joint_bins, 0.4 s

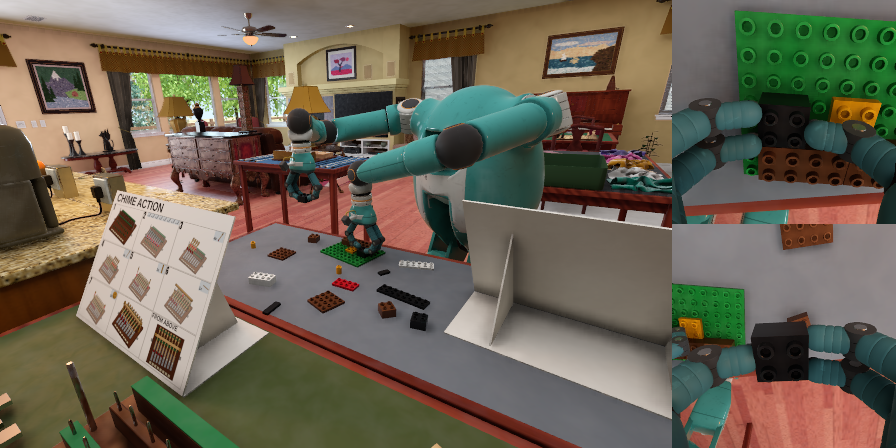R joints 74 52 -50 92 81 -102 122, 500 -198 162, 0 1 -100, 34 -94 0, 26, tips 0 -23 129, 12 20 130, -12 20 130. L joints 90 24 -89 90 -96 75 8, 396 -32 22, -2 2 -100, 23 -97 -3, 25, tips 0 21 129, 12 -21 130, -12 -21 130. Torso joints 481. Base. Camera 938 722 436, -48 -81 -33, -85 52 -4

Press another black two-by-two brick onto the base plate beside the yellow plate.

128 128 128 129 128 128 129 23 128 128 128 128 128 128 128 128 128 130 134 131 137 127 126 131 21 128 141 135 128 117 133 128 117 133 128 128 128 128
